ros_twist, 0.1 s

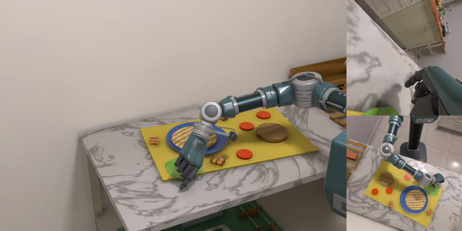R 567 120 24, 35 36 -87, -66 75 4, 56, tips 12 -3 124, 15 93 125, 6 43 74, -10 40 66, -21 39 60. Base. Camera -252 973 920, 62 -61 -49, -71 -70 -1

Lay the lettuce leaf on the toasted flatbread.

twist: {linear: {x: 0.025, y: -0.029, z: 0.000}, angular: {x: -0.34, y: -0.27, z: 0.00}}
gripper: {position: 0.037}
thumb: {thumb_x: -0.005, thumb_y: 0.032, thumb_z: 0.006}
index: {index_x: 0.000, index_y: -0.029, index_z: 0.000}
middle: {middle_x: 0.000, middle_y: 0.000, middle_z: 0.000}
ring: {ring_x: 0.000, ring_y: 0.000, ring_z: 0.000}
little: {little_x: 0.000, little_y: 0.000, little_z: 0.000}
cmd_vel: {linear: {x: 0.000, y: 0.000}, angular: {z: 0.00}}
